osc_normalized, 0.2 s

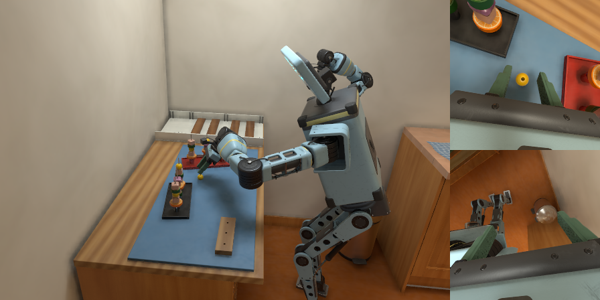R 157 -396 1195, 0 0 -100, 1 -100 0, 110. L 608 275 954, 54 27 -80, 47 -88 2, 47. Base. Camera 29 1569 1761, 30 -84 -45, -94 -34 2

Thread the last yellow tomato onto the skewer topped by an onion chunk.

[0.000, 0.000, 0.000, 0.000, 0.000, 0.000, -1.00, 0.000, -0.001, -0.037, 0.000, 0.000, 0.000, 0.15, 0.000, 0.000, 0.000]
